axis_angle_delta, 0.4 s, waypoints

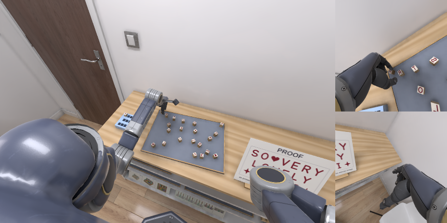R 334 -444 257, 0 0 -100, 68 -73 0, 72, tips 15 -12 123, 15 106 124, 6 44 75, -10 40 66, -22 39 60. L 591 376 71, 0 0 -100, -95 -30 0, 14, tips 15 -26 125, 15 -67 125, 7 -43 74, -10 -40 66, -21 -39 60. Base. Head 32 47. Camera 101 43 700, 58 36 -73, 53 -85 0

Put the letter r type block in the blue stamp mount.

right position: 0.0 0.1 0.0; gripper: 7.2; thumb: 0.0 0.0 0.0; index: 0.0 0.0 0.0; middle: 0.0 0.0 0.0; ring: 0.0 0.0 0.0; little: 0.0 0.1 0.1
left position: 0.9 -1.3 -1.4; rotation: 0.13 -0.68 0.72 0.1; gripper: 1.3; thumb: 0.0 -0.1 0.0; index: 0.0 0.0 0.0; middle: 0.0 0.0 0.0; ring: 0.0 0.0 0.0; little: 0.0 0.0 0.0
base: 0.0 0.0 0.0
